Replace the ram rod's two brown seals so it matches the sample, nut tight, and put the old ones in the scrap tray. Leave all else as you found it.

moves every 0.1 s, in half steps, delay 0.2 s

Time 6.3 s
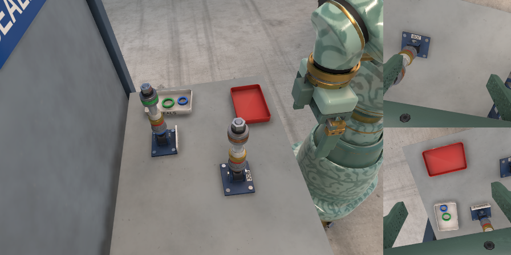C550 R544579436500600501507501400110e566539503 L543602328500600500508500400110e607560296

hold
B501501500
B504502502
R500500500 L500500500 B508504503
B512507505
B516509506
B519511507
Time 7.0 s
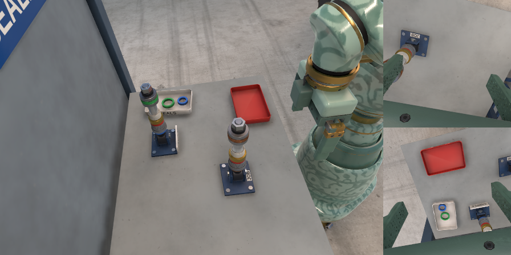C550 R541579433500600500508501400110e562539500 L541602326500600500508500400110e605560293

B521512508
B523513509
B525514509
B525514509
B524514510
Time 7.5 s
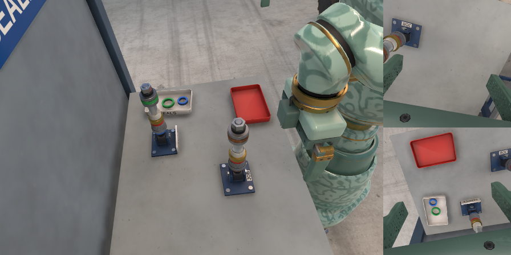C550 R530579422500600501511501401110e549539490 L533602315500600500512500401110e598560285

R502498500 B523513510
B523513509
B521511507
B518510506
B514508505
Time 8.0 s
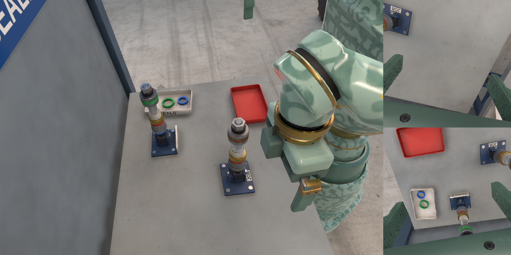C550 R516579409500600501514501401110e534539478 L523602301500600500515500401110e590560275

B510506504
B506504503
hold
hold
hold
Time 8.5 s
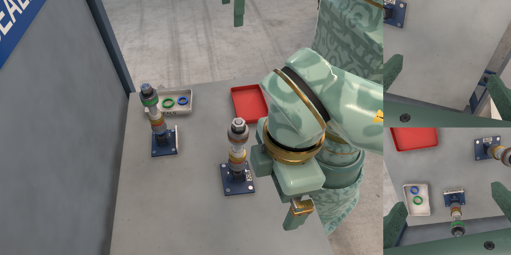C550 R513579405500600501515501401110e529539473 L521602297500600500516500401110e588560271

hold
hold
R501506490500518500460 L497508512510484503464
R502516480498538500460 L493518527521468506500
R501524468498562500463 L489534547537450508500
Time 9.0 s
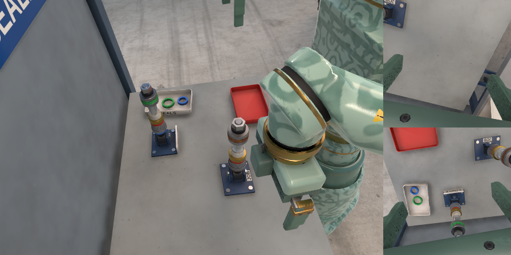C550 R513580403500600500506500400074e529540473 L521603300498600505525506403086e588561270

R502528462500582500500 L486546563552434505500
R502530458502592500500 L489552571561428496500
R502528460500594500500 L497554574564428486500
R502528464500594500500 L503554575564428478500
R500526464500594500500 L507552571563430472500
